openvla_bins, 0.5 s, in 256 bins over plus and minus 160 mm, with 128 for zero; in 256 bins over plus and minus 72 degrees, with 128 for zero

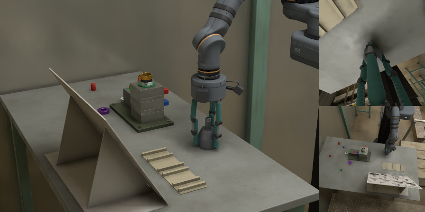R 146 100 1597, 2 93 37, -62 -28 73, 56. Camera 719, -2 -93 -38

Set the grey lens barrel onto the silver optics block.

119 96 125 128 123 125 94
